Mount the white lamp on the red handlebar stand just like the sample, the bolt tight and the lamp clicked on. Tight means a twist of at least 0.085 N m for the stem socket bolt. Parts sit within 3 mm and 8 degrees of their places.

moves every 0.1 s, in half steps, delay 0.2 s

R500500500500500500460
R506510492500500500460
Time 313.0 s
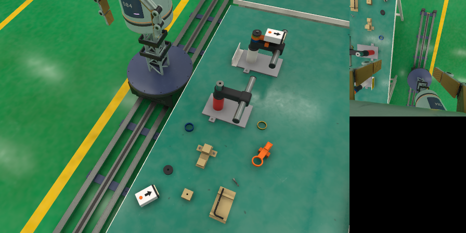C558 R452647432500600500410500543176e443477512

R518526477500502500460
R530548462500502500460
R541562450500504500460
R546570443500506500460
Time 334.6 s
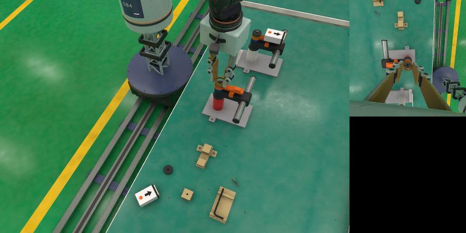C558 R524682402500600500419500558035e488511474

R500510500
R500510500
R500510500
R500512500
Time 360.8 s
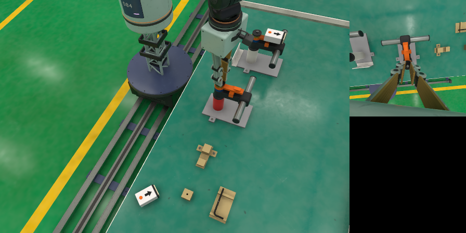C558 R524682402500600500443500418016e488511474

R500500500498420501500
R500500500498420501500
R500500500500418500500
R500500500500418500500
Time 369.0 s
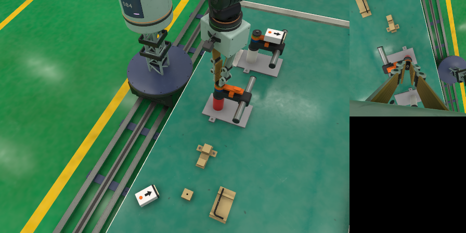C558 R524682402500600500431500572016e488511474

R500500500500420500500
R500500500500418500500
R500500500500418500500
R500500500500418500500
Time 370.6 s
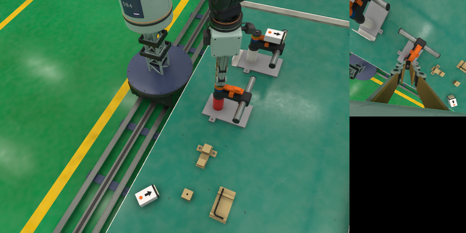C558 R524682402500600500506500400016e488512474

R500500500500418500500
R500500500500418500500
R500500500500420500500
R498498501500420500500
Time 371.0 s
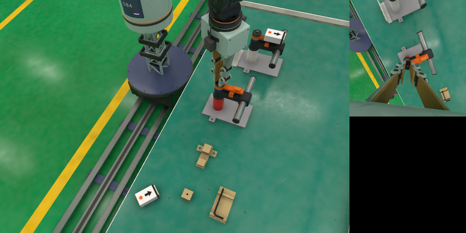C558 R524682402500600500562500422016e488511474

R500500500500418500500
R500502500500418500500
R500500500500418500500
R500500500500436500500
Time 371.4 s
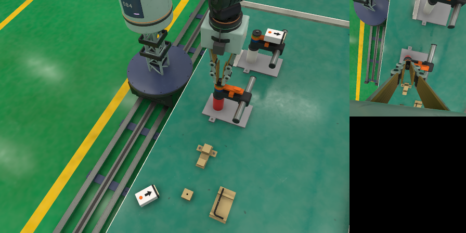C558 R524682402500600500596500471016e488511474

R500500500500470500500
hold
R500500500500500500500
hold
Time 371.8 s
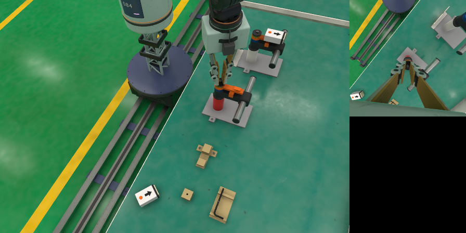C558 R524682402500600500599500515016e488512474

hold
R500500500500500500484
hold
hold
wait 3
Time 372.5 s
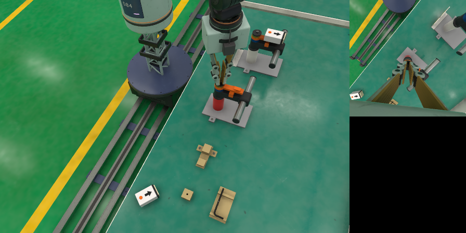C558 R524682402500600500599500515009e488512474

R500500500500518500500
R500500500500552500500
R500500500500574500500
R499500498500582500500
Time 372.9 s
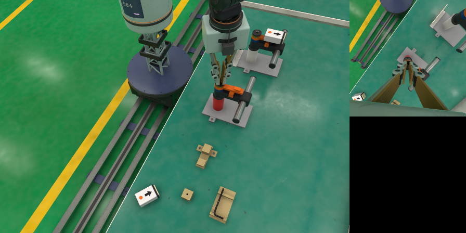C558 R524682402500600500600500505008e488512474

R499500498500582500500
R500500500500582500500
R500498500500580500500
R500498500500580500500
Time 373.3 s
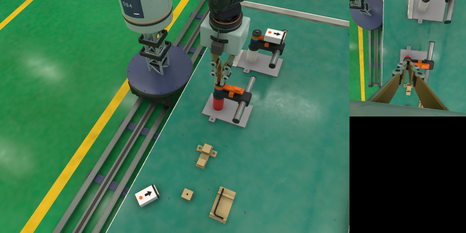C558 R524682402500600500585500447008e488512474

R497498500500582500500
R497498500500582500500
R497498500500582500500
R498498501500582500500
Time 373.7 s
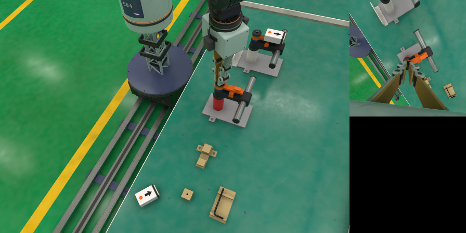C558 R524682402501600500539500408008e488512474

R498498501501580502500
R498498501501580502500
R498498501501582502500
R498498501500582500500
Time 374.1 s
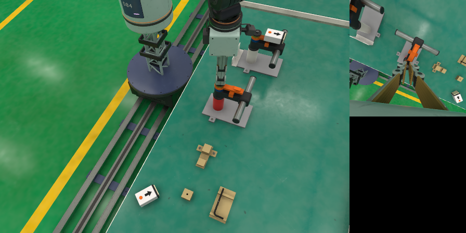C558 R524682402500600500480500402008e488511474

R498498501500582500500
R498498501500582500500
R498498501500582500500
R498498501500580500500
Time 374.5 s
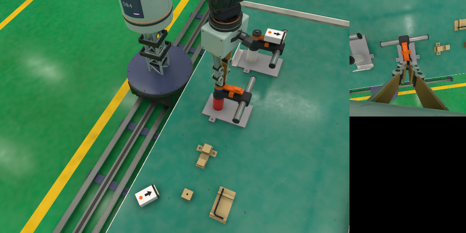C558 R524682402500600500427500431008e488512474

R498498501500580500500
R498498501501582502500
R498498501501582502500
R498498501500582500500
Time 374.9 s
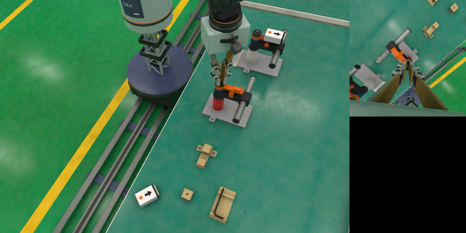C558 R524682402500600499401500485008e488511474

R498498501499582498500
R498498501500582500500
R498498501502580499500
R498498501502582499500
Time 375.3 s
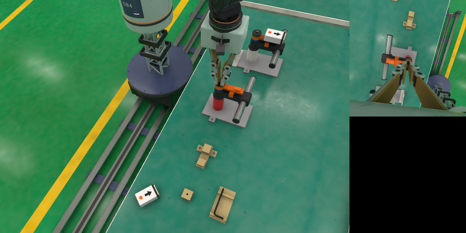C558 R524682402500600499410501544008e488511475

R498498501500582500500
R500498500501582502500
R500498500500582500500
R500498500502582499500
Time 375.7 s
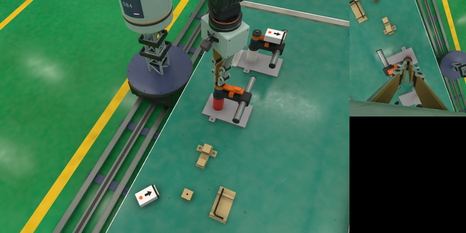C558 R524682402500600500452500588008e488511474

R500498500500582500500
R500498500500580500500
R500498500498580501500
R500498500500582500500
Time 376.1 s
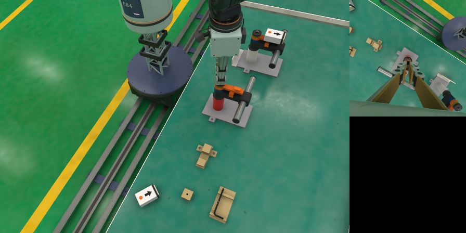C558 R524682402500600500511500599008e488512474

R500498500500582500500
R500498500499580498500
R500498500499558498500
R500498500500526500500
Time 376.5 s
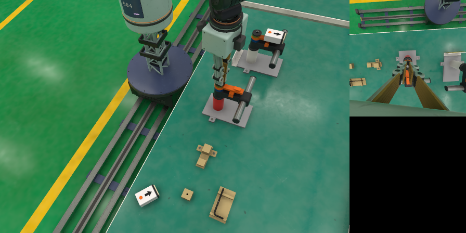C558 R524682402500600500565500576008e488512474

hold
hold
hold
hold
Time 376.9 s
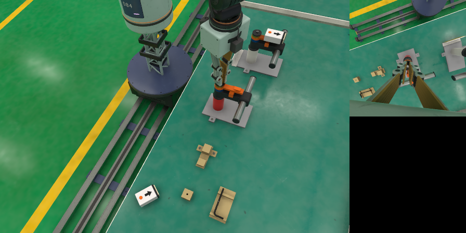C558 R524682402500600500578500562008e488512474

hold
R500496500
hold
hold
R500496500500500500510
R500496500500500500508
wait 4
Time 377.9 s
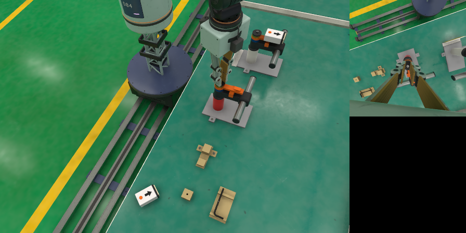C558 R524682402500600500578500562016e488511474

R500500500500490500500
R500500500500458500500
R500500500500430500500
R500500500500420500500
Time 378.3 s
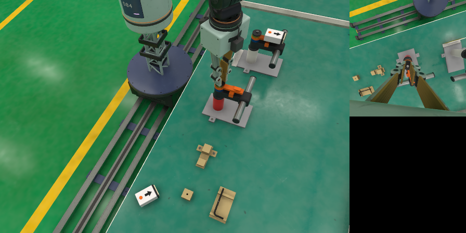C558 R524682402500600500574500567016e488511475

R500500500500420500500
R500500500500418500500
R500500500500418500500
R500500500500418500500
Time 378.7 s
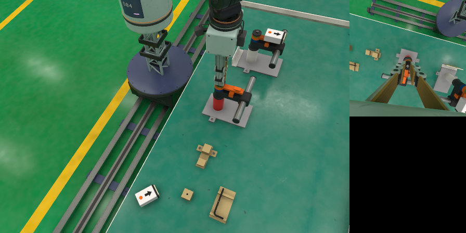C558 R524682402500600500524500597016e488511475

R500500500500418500500
R500500500500418500500
R500500500500420500500
R500500500500420500500
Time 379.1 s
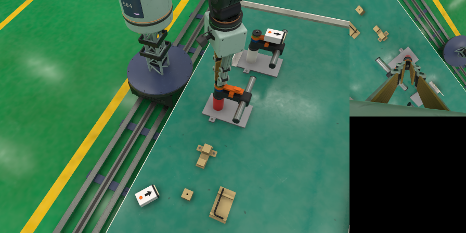C558 R524682402500600500464500593016e488511475

R500500500500418500500
R500500500500418500500
R500500500500418500500
R500500500500418500500
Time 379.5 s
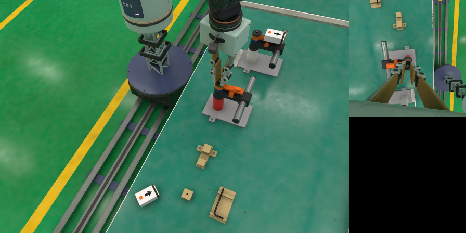C558 R524682402500600500417500556016e488511474

R500500500500418500500
R500500500500418500500
R500500500500418500500
R500500500498420501500
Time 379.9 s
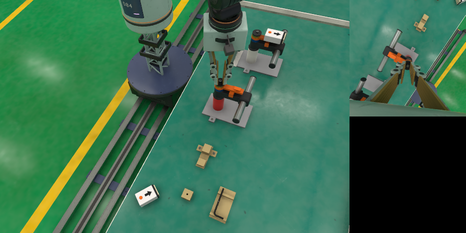C558 R524682402501600500400501498016e488511474

R500500500498418501500
R500500500500418500500
R500500500500418500500
R500500500500420500500
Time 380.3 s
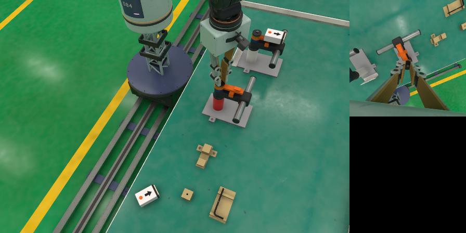C558 R524682402500600500419500441016e488511475

R500500500500420500500
R500500500500418500500
R500500500500418500500
R500498500500418500500
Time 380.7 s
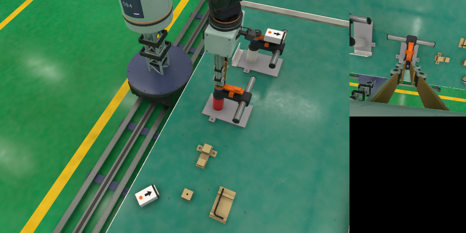C558 R524682402500600500467500406016e488511474

R500500500500418500500
R500500500500418500500
R500500500500420500500
R500500500500418500500
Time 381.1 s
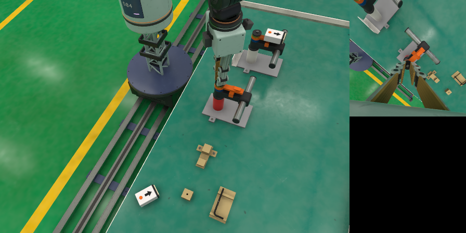C558 R524682402500600500527500404016e488511474

R500500500500418500500
R500500500500418500500
R500500500500420500500
R500500500500418500500
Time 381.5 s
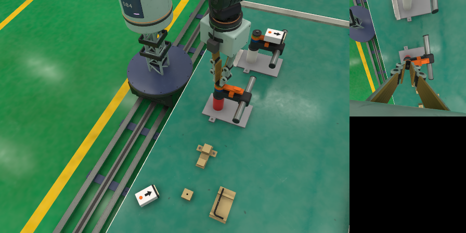C558 R524682402500600500577500437016e488511474

R500500500500418500500
R500500500500418500500
R500500500500434500500
R500500500500466500500
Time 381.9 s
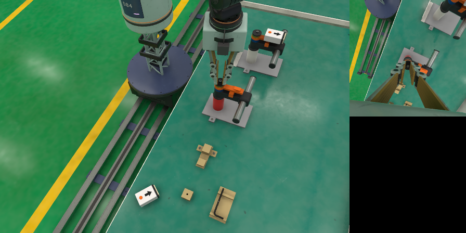C558 R524682402500600500600500492016e488511474

hold
hold
hold
hold
hold
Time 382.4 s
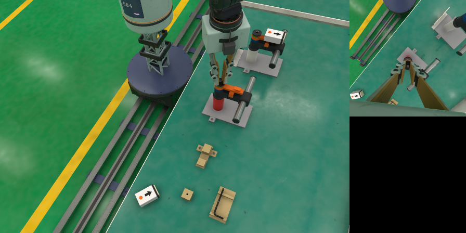C558 R524682402500600500599500515016e488511474

R500502500
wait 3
R500500500499500498483
hold
R500500500500500500500
